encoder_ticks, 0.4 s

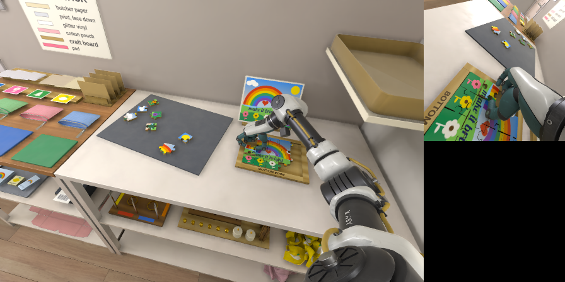R joints 25 58 74 84 -79 -53, 469 -533 16, -2 3 -100, 78 63 0, 24, tips 16 20 107, 17 73 108, 6 45 63, -10 43 56, -22 42 51. Torso joints 275. Base. Head -35 38. Camera 107 -56 579, 58 -45 -68, -58 -81 5
2330,2708,2888,3009,1148,1450,24,16,20,107,17,73,108,6,45,63,-10,43,56,-22,42,51,275,0,0,2048,1645,2485

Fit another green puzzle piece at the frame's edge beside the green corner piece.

2315,2712,2899,3013,1170,1439,8,17,33,103,19,60,103,6,45,63,-11,43,56,-22,42,51,275,0,0,2048,1645,2485
